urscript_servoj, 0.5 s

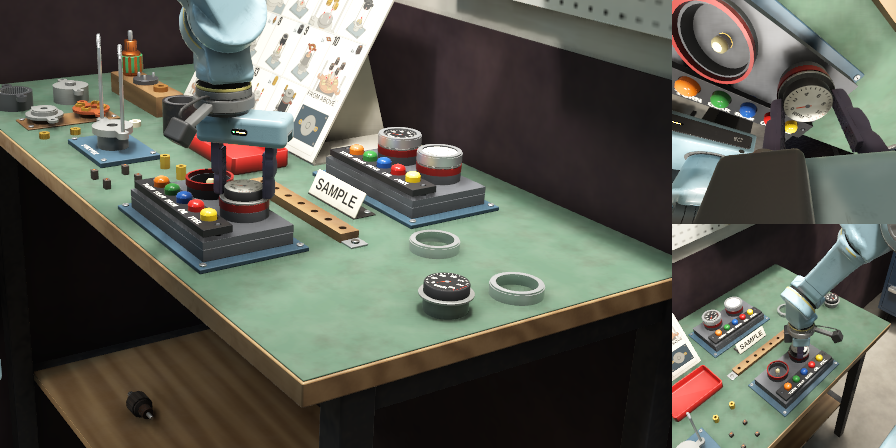R joints 15 26 10 122 -18 37 -52, 473 -48 67, 1 0 -100, 69 -72 1, 47. Torso joints 502. Camera -102 -1146 496, 52 78 -36, 84 -55 3
servoj([0.2622, 0.4511, 0.1818, 2.1356, -0.3109, 0.6466, -0.9055])
rq_move(90)
set_torso([0.502])

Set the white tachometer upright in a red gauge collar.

servoj([0.2626, 0.4460, 0.1827, 2.1386, -0.3103, 0.6486, -0.9063])
rq_move(37)
